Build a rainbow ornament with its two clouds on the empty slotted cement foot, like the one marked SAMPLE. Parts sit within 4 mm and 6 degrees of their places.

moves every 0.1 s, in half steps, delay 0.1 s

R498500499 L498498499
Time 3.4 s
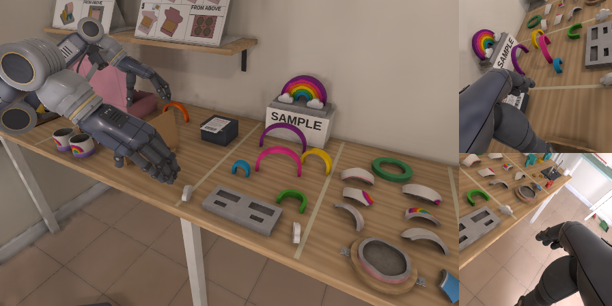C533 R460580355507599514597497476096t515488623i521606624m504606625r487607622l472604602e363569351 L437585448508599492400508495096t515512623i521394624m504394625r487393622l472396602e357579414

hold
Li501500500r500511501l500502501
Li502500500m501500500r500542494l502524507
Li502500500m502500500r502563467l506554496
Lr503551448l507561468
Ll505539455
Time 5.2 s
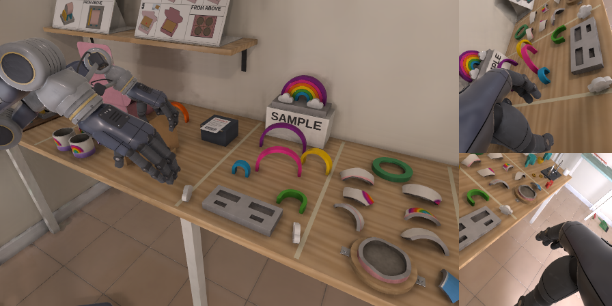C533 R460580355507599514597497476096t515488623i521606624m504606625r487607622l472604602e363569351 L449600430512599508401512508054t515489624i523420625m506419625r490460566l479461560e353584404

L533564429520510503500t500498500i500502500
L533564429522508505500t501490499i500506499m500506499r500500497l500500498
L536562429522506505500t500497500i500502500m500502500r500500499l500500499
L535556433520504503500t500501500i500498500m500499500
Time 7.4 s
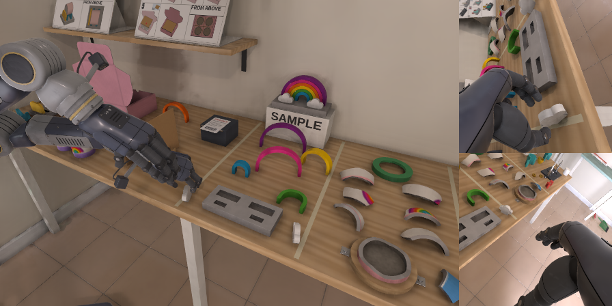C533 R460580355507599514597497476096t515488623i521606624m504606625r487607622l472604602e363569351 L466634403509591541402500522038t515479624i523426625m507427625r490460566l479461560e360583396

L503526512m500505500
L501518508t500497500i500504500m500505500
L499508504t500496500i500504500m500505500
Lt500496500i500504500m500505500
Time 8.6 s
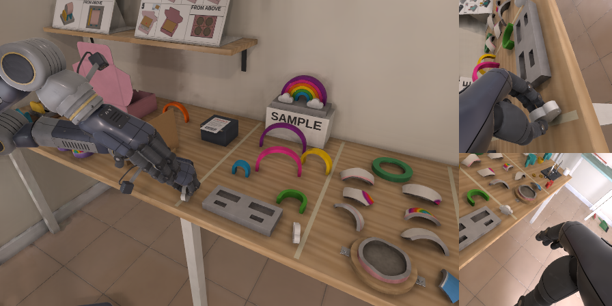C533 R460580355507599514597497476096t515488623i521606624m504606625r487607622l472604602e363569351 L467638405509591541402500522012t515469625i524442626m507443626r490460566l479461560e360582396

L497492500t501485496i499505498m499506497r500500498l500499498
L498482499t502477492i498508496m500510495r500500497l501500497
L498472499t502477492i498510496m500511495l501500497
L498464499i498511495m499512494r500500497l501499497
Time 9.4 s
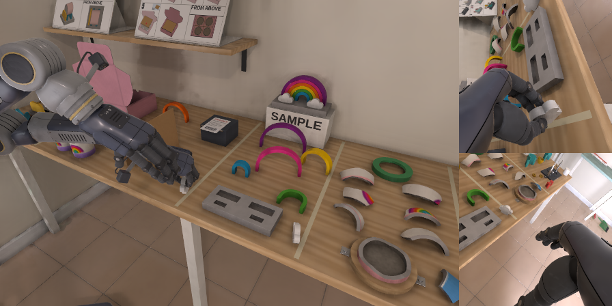C533 R460580355506599514597497476096t515488623i521606624m504606625r487607622l472604602e363569351 L467629405509591541402500522009t515466624i524442625m506443625r491460560l479461554e360582397

Lr500499497l500499498
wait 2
Rr500499500 Lr499499499l500499499
Ri501500500m501500500r500480501l501492504
Ri502500500m502500500r501448487l503463506
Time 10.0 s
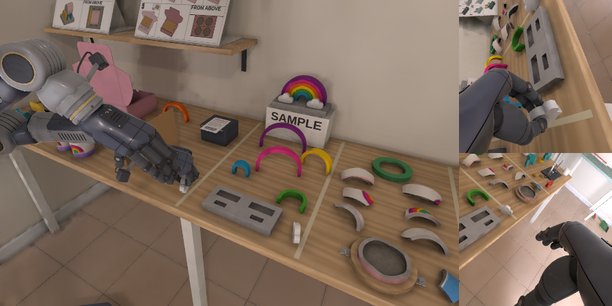C533 R460580355506599514597497476096t515488623i521606624m504606625r487605622l472604602e363569351 L467629405509591541402500522009t515466624i524442625m506443625r490459557l479459552e360582397

Ri502500500r502437457l507439486 Lr500499499l500499499
Rr502458447l506447460
Rr502486461l505473456
Rr501499487l501496474
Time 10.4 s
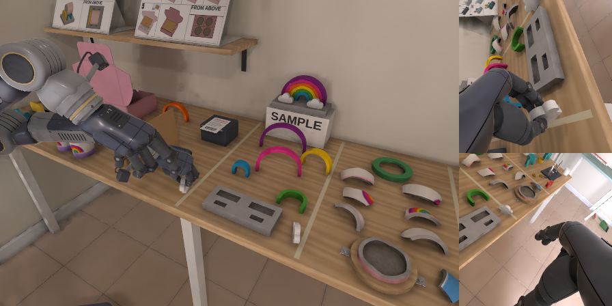C533 R460580355507599514597497476096t515488623i523605624m506606625r489540583l478543590e363569351 L467629405509591541402500522009t515466624i524442625m506443625r490458556l478458551e360582397

Rr500500498l500500491
R501500498t500504501i500493501m500496500r500500497l500501495
R516510500501500498500t500512501i500485501m500488500
R533522500502500497500i501486501m500488500
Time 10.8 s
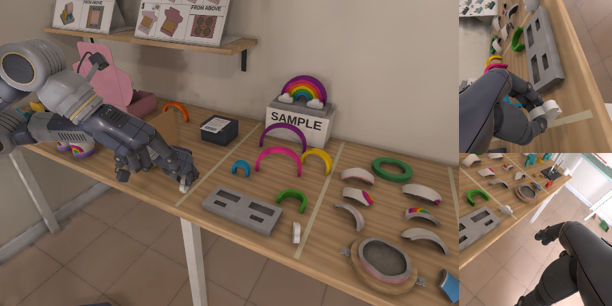C533 R461580355507599514597497476096t515490624i523601625m506604625r490540568l479539561e365570352 L467629405509591541402500522009t515466624i524442625m506443625r490458556l478458551e360582397

R550536498505498491500t500513500i501489500m500488500l500500499 Lt501479492m500511495r500499500
R562548498508496483500t500512500i500489500m500488500
R569556496511494476500t500514500i500489500m500488500e505518471
R573562494515492471500t500506500i500496500m500489500e505518468
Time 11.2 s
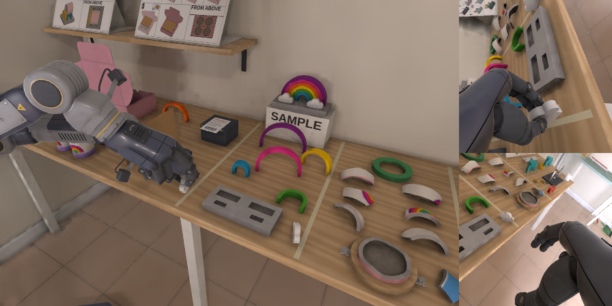C533 R471588355513598518597492477068t515505624i524586626m506590625r490540566l479539560e369574350 L467629406509591541402500522009t515466624i524442625m507443625r490457556l478458551e360582397

R575564493517492472500t500504500i500496500m500495500e514524463 L498498499
R576566491515492474500t500503500m501496500e529532457
R579564491514492483500t500507499i500495499m500497499r500501499l500500499e550542453
R582562493512492491500t500502500i500499500m500499500r500501500
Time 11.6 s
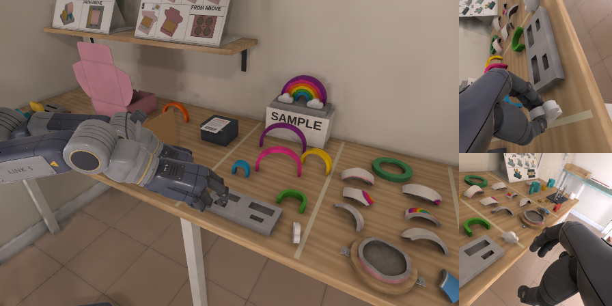C533 R491604354530590532595474482051t515513624i524579626m506579625r490540566l479539560e376582339 L467629405509591541402500522009t515466624i524442625m507443625r490457556l478458551e360582397

R586558497509492502500t500506500i500497500m500496500r500500499
R588554501504492511500t500499500i500502500m500501500r500500501l501500500
R589548504504494518500t500499500i500501500m500501500
R592544506501496524500
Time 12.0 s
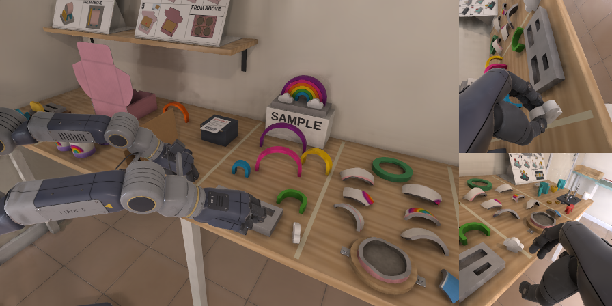C533 R511617354524589538597479487045t515517624i524577625m506577625r490540566l479539559e401591323 L467629405509591541402500522009t515466624i524442625m507443625r490457556l478458551e360582397

R595536509501498524500
R597526513501502521500
R589516519503506515500
R574510525504510508500
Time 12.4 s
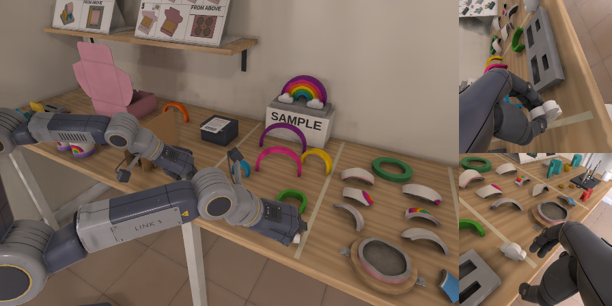C533 R530624356509591539599496487048t515516624i524578625m506578625r490540566l479539559e426588309 L467629405509591541402500522009t515466624i524442625m507443625r490457556l478458551e360582397

R546514526503508502500
R521520522503504500500
R506514512
hold
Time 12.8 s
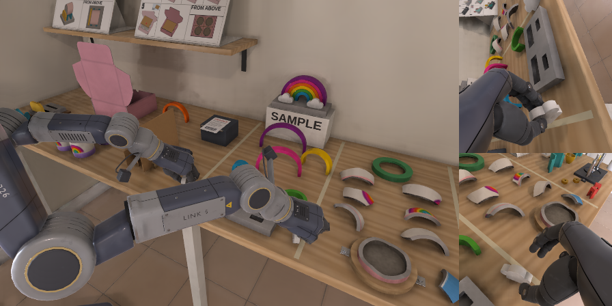C533 R542629361507591542598500482048t515516624i524578625m506578625r490540566l479539559e440583310 L467629405509591541402500522009t515466624i524442625m507443625r490457556l478458551e360583397

hold
hold
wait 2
R494496501
hold
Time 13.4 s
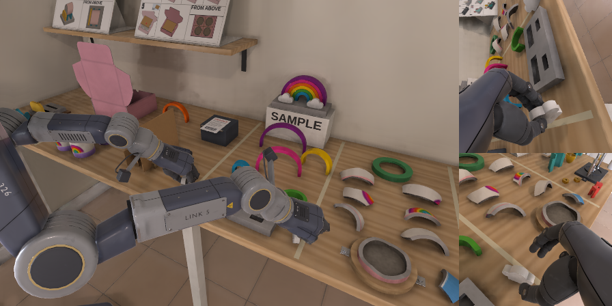C533 R542629361508591542598500482048t515516624i524578625m506578625r490540566l479539559e440583310 L467629405509591541402500522009t515466624i524442625m507443625r490457556l478458551e360582397

hold
hold
R499510504t500505500i500495500m500495500
R500524510
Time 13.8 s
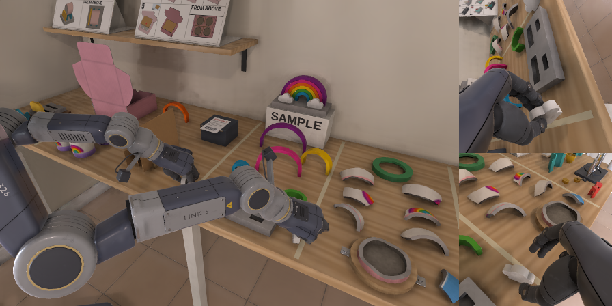C533 R541630362508591542598500482046t515516624i524577625m506577625r490540566l479539559e440583310 L467629405509591541402500522009t515466624i524442625m507443625r490457556l478458551e360582397

R500530516i500495500m500495500 Lm498512494
R500532516t500504500i500495500m500495500
R500526513i500495500m500495500
R498516509t500503500i500495500m500495500
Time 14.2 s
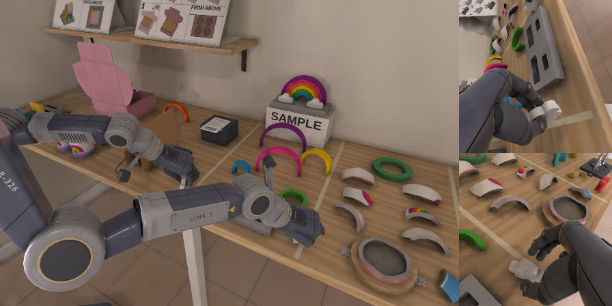C533 R542637365508591542598500482033t515522624i524570625m506570625r490540566l479539559e442583312 L467629405509591541402500522008t515466624i523442625m506443625r490457556l478458551e360582397

R499506504t500503500i500495500m500495500
Rt500504500i500495500m500495500
Ri500495500m500495500
Rt500504500i500495500m500495500
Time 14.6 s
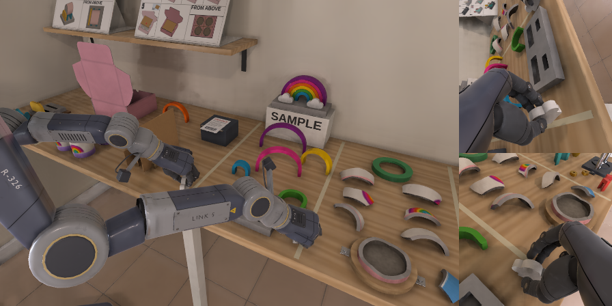C533 R542638366508591542598500482025t515525624i524565625m506565625r490540566l479539559e443582313 L467629405509591541402500522008t515466624i523442625m506443625r490457556l478458551e360582397

Rt500504500i500495500m500495500
Rt500504500i500495500m500495500
Rt500504500i500494500m500495500
Rt499504500i500494500m500495500
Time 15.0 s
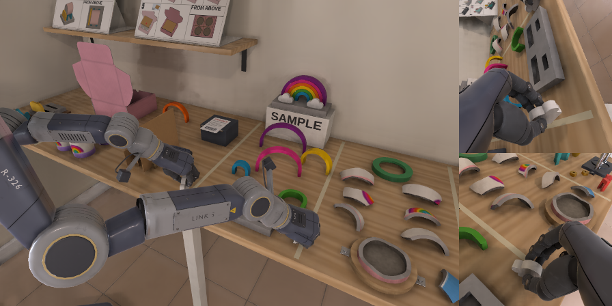C533 R542638366508591542598500482014t516530624i524559626m506559625r490540566l479539559e443582313 L467629405509591541402500522008t515466624i523442625m506443625r490457556l478458551e360582397

Rt499502500i500494500m500495500
Rt500505499i499497499m500498499r500500499
R496492499t501515496i498495497m500495497r500500497l500500498
R496482499t503523491i497492495m499492494
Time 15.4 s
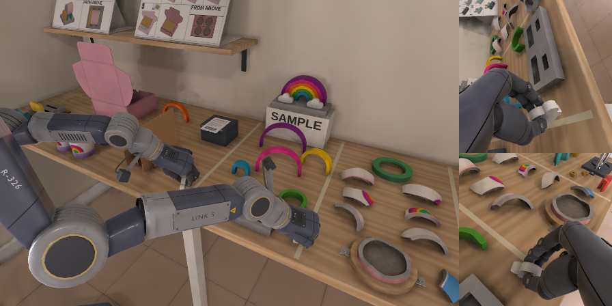C533 R542638366508591542598500482011t515531625i524555626m506556626r490540565l479539559e442582313 L467629405509591541402500522008t515466624i523442625m506443625r490457556l478458551e360582397

R498470499t503523491i498490495m499491494r500500497l500500497e505496491
R497464500t503523492i498487496m499489495r500500497
R497466500t502521493i498486495r500500497l501501498
R497472500r500500497l501501498
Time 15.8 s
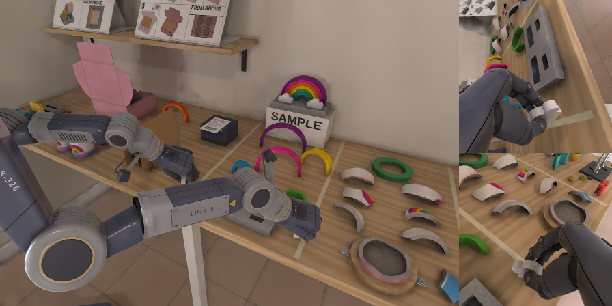C533 R542631366508591542598500482009t515533624i524556626m506556625r490540562l479540556e442582311 L467629405509591541402500522008t515466624i523442625m506443625r490457556l478458551e360582397

R498482499r500500497l500501498
hold
Rt503523492r500501497l500500498 Lt501480493i498512496
hold
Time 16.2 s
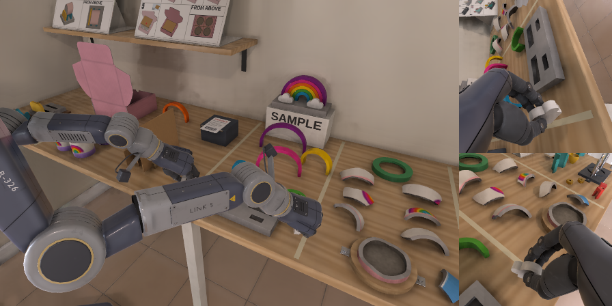C533 R542630366508591542598500482009t515532624i524555626m506556625r491540559l479540554e442582311 L467629405509591541402500522008t515466624i523442625m506443625r490457556l478458551e360582397

R497494500l500501498 L496496499
R492484504500494500500i497488495r499501499 L490488503501494498500
R487474510500486500500 L482478506500486497500
R478466515499478502500 L470474509499478494500
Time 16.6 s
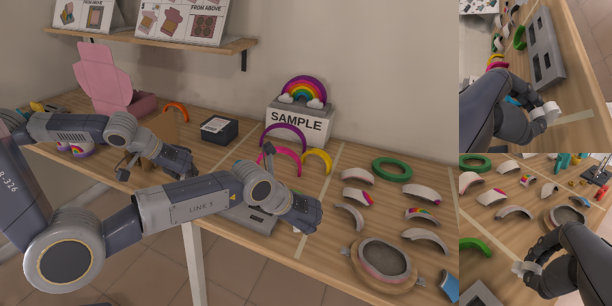C533 R541627367505591542599500487009t515532624i524555626m506556625r490542557l478541552e442582310 L466627406508591541401501517009t514467624i524443625m506443625r490457556l478458551e358583396

R470462522499474502500r500501499 L459472513499472492500
R462460529500470500500 L450468519499468492500
R457458532500466500500 L441468523499466492500
R454460535499464502500 L436468523499466492500
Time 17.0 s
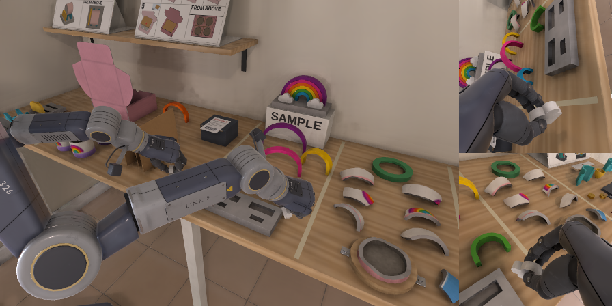C533 R534619372497591542600500506009t515532624i524555626m506556625r490542556l478542551e442582308 L457621409504591542400507496008t514467624i524443625m506443625r490457556l478458551e352586394

R453460537499466502500e514490488 L432464525501466493500
R452460539499466502500 L428456530502466497500
R450458537500466500500 L424450532504466501500
R449458539502466501500 L429450528502464504500
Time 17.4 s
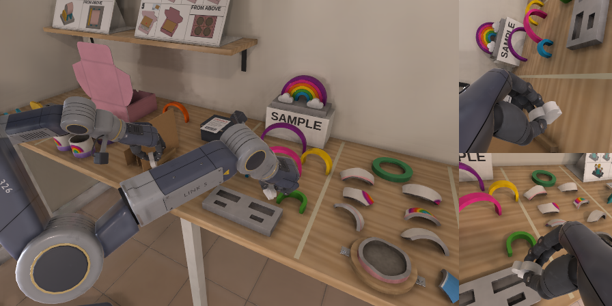C533 R522610381485591538593501536009t515532624i524555626m506556625r490542556l478541551e445580306 L439611417496590543406512468008t514467624i524443625m506443625r490457556l478458551e341590392

R448458540500466503500 L440454524499464507500
R447458542499464502500 L452460519497466508500
R448456540500464500500e528482499 L460466515495464506500
R448456540502466501500e530480501 L463468512495464506500
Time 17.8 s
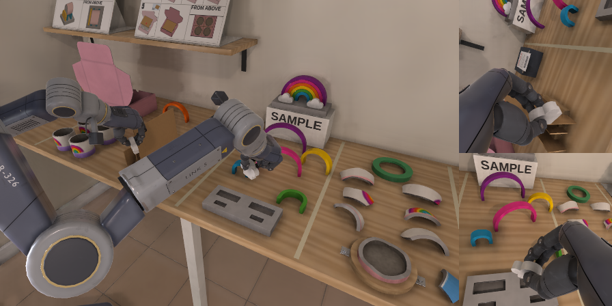C533 R511601390474591532580502559009t515532624i524555626m506556625r490542556l478541551e449577306 L427603421482591537418507443008t514467624i524443625m506443625r490457556l478458551e344589392

R448458540500466503500 L463470512495466506500
R448458540502466501500 L464472513495466503500
R449458539502466501500 L463472514495464503500
R451460540500466500500 L462472513495464503500
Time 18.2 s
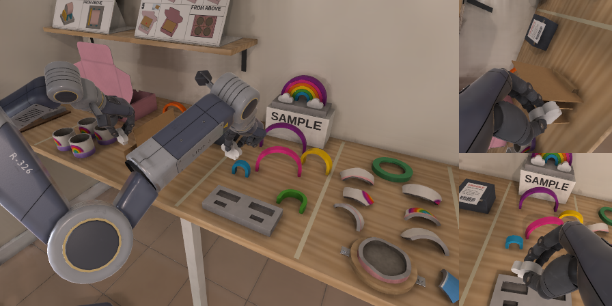C533 R501593398467591525565502576009t515532624i524555626m506556625r490542556l478541551e454574308 L420597423472591529434503425008t514467624i524443625m506443625r490457556l478458551e348588392

R453460540500466500500 L462472513495466503500
R453460540500466503500 L458468515495466503500
R453460540500466503500 L454466517496466502500e523492480
R456462537500470500500 L451464520496468502500e524492447
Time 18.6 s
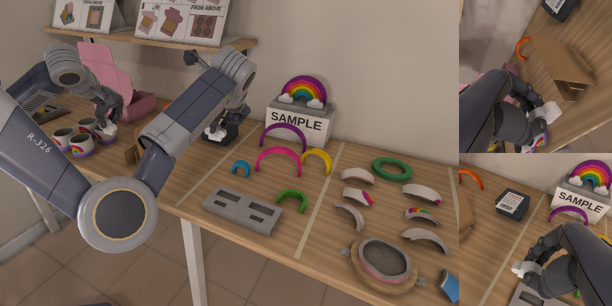C533 R489583408460591514539503592009t515532624i524555626m506556625r490542556l478541551e463567315 L410590427463592514459498409008t514467624i524443625m506443625r490457556l478458551e354586391

R460464532500474500500 L449466516496472502500e525490436
R465470526500480500500 L455472513499480502500e517490452
R471476521500486500500 L463476512500490503500e509492472
R483486512 L478486508500496503500e507496488
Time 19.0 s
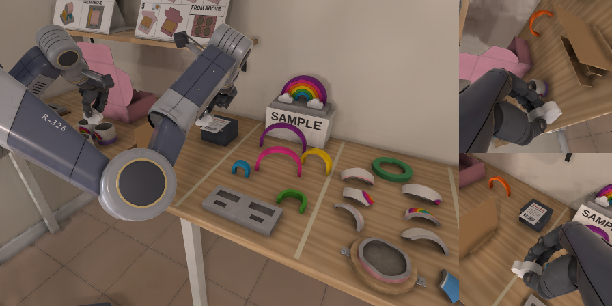C533 R482577413459591507524503597009t515532624i524555626m506556625r490542556l478541551e467563320 L401584429461592506474496404008t514467624i524443625m506443625r490457556l478458551e357584381

Li498512495e504498495
hold
R498498499 L498498499
hold
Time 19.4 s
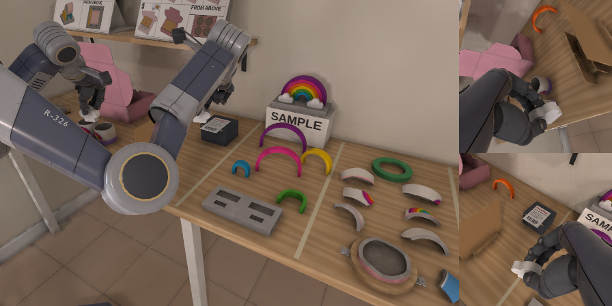C533 R481576414458591507523503597009t515532624i524555626m506556625r490542556l478541551e468562321 L400583430460591506475495403008t514467624i524444625m506443625r490457556l478458551e358584380

hold
L490488490501498496500e505496484
Rt504523492r500501500 L487482484504496495500e506494467
L498504503510502497500e489500469
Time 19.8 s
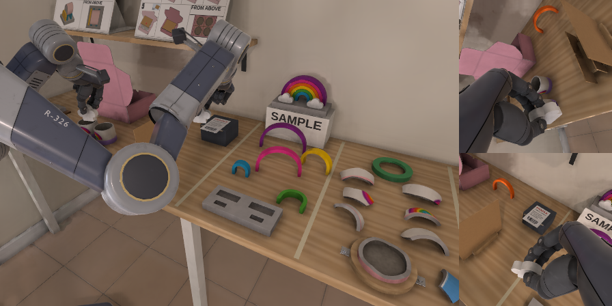C533 R481576414458591507523503597009t515532624i524555626m506556625r490542556l478541551e468562321 L399581429462592506476496403008t514467624i524444625m506443625r490457556l478458551e358583378

L505530519514508501500
L490524497506506502500e472512491
L469502465493500502500e483504474
L457488448489498501500e487496465
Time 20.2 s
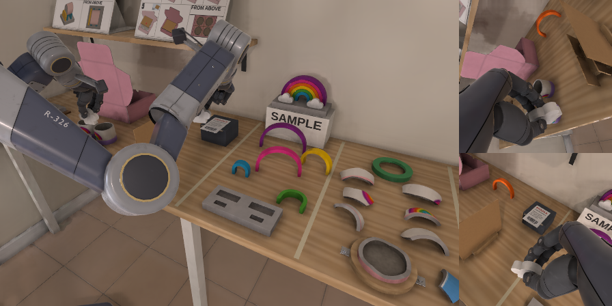C533 R481576414458591507523503597009t516532624i524555626m506556625r490543556l478542551e468562321 L397585427461591511473500404008t514467624i524444625m506443625r490457556l478458551e353585372

L456486445492496501500e484496462
L465490454e484498472
L474494469497498500500t503478492m500512494e486500479
L484498485e494498485
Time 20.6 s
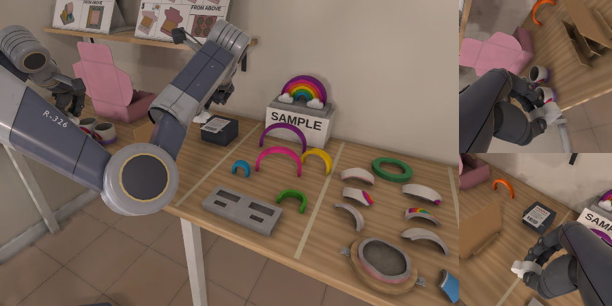C533 R481576414458591507523503597009t516532624i524555626m506556625r490543556l478542551e468562321 L390583418461592507474496403008t514467624i524444625m506443625r490457556l478458551e349585366

L494500495
hold
hold
hold
B503495496
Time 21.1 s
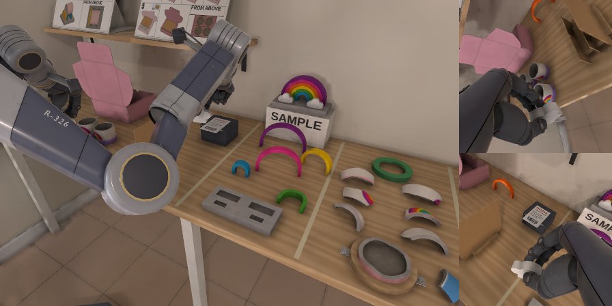C533 R481576414458591507523503597009t516532624i524555626m506556625r490543556l478542551e468562322 L389583416461592506475495403008t514467624i524444625m507443625r490457556l478458551e348584365

B509485489
Li497512494m499511494 B515475481
B520466475
Ri496487495 B525457469
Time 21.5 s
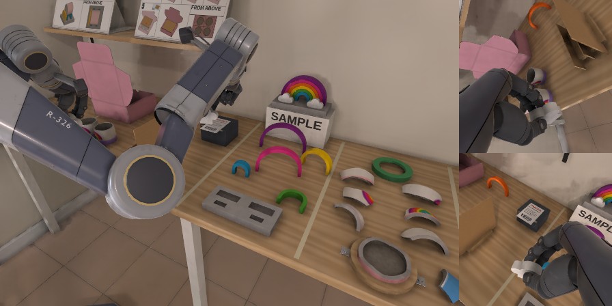C533 R492576408459591508527503596009t516532624i524555626m506556625r490543556l478542551e478562314 L400583414461592507471495405008t514467624i524444625m507443625r490457556l478458551e362584363

B528451464
B530448461
B531446460
Lt504478492i497511495m499511495 B531446460
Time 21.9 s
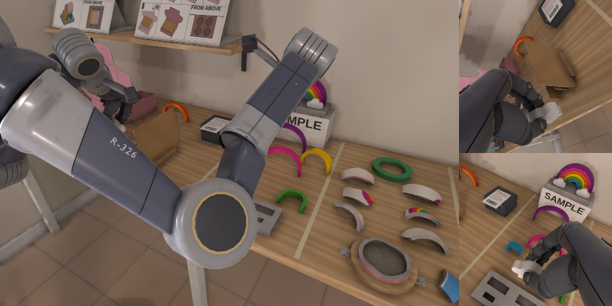C533 R526576387460591513538503592009t516532624i522556626m505556625r490543556l478542551e501562295 L435583404462592512460495408008t514467624i524444624m507443625r490457556l478458551e391584358

B529448461
B527452465
B524458469
B520466475
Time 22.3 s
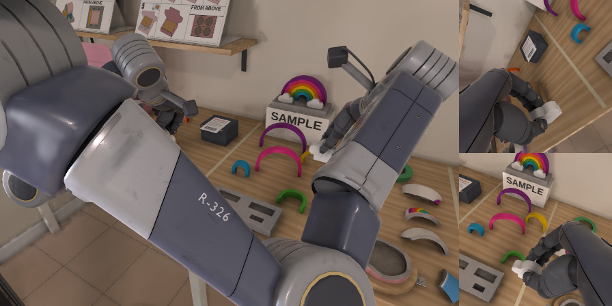C533 R556577362461590518548503587009t516532624i522556626m505556625r490543556l478542551e519562274 L468583389463592516450495414008t515467624i522443624m507444625r490457556l478458551e417584349

B514476482
B508486489
Rt502522492
hold
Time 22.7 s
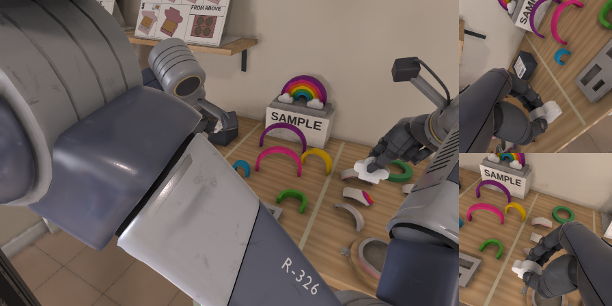C533 R568577350462590520553503585009t516532624i522556626m505556625r490543556l478542551e525562267 L481583382464592518445495416008t515467624i522443624m507444625r490457556l478458551e425585346

hold
hold
hold
Lt502478492i499511496
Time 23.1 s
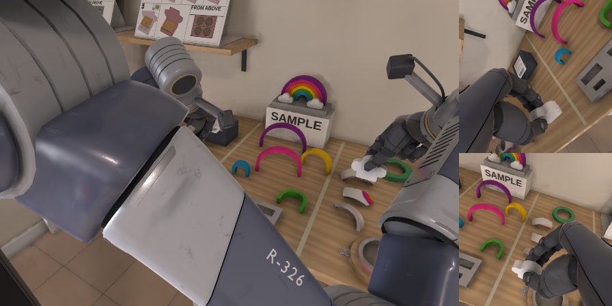C533 R566576351463591520552503585009t516532624i522556626m505556625r490543556l478542551e525562267 L479583383465592518446495416008t515467624i522443624m507444625r490457556l478458551e425584346

hold
hold
Rt501522492
hold
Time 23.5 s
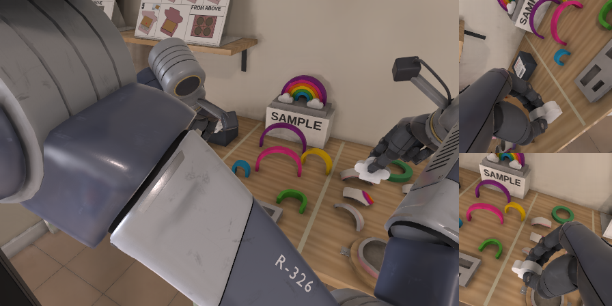C533 R567576351462591520553503585009t516532624i522556626m505556625r490543556l478542551e525562267 L480583382464592518446495416009t515467624i523443625m507444625r490457556l478458551e425584346

R498500499 L498500499
R498508499e502508501 L498508499e503508499
R498520499e502522501 L498522499e503522499
R497532501e501534503 L497534501e503534499
